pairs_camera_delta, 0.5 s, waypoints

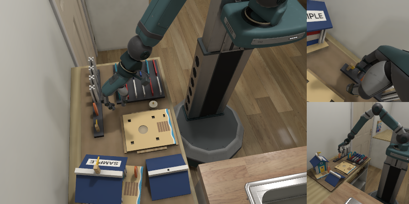R -128 10 851, 9 66 75, -97 24 -9, 23, tips 15 28 124, 21 65 125, 4 66 125. Base. Camera 1741, 1 -56 -83

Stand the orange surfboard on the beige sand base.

position x=-108 y=-23 z=+61 rotation rx=-0.8 ry=+5.7 rz=+7.7 grip=+1 thumb thumb_x=+0 thumb_y=+0 thumb_z=+0 index index_x=+0 index_y=+0 index_z=+0 middle middle_x=+0 middle_y=+0 middle_z=+0 | base forward=+0 left=+0 turn_left=+0.0
